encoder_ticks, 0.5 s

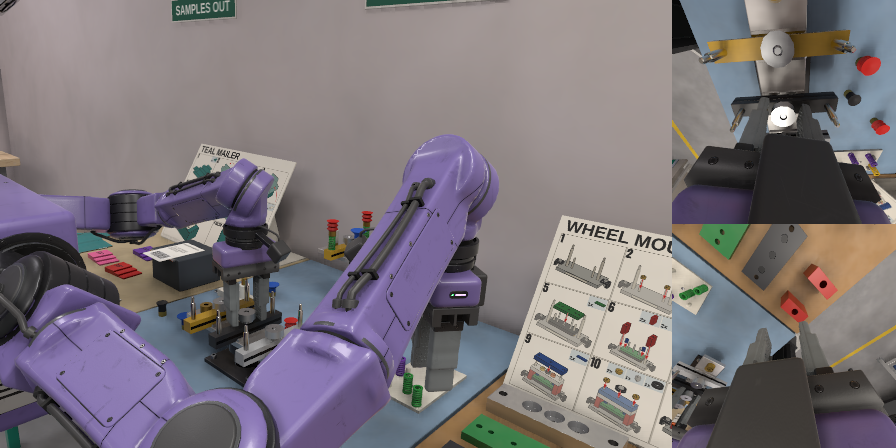R joints 142 97 65 108 -16 -160 119, 370 -497 171, 0 0 -100, -58 -82 0, 38. L joints 80 -5 109 87 -48 -140 -141, 390 -127 96, 0 0 -100, 97 -23 0, 38. Torso joints 675. Base. Camera -80 -779 477, 69 67 -27, 70 -71 4
3664,3152,2787,3279,1869,224,3407,38,2962,1988,3287,3036,1507,458,447,38,675,0,0,2048

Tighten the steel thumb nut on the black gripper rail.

3664,3152,2788,3279,1870,223,3408,38,3060,2013,3201,3037,1511,609,826,38,675,0,0,2048
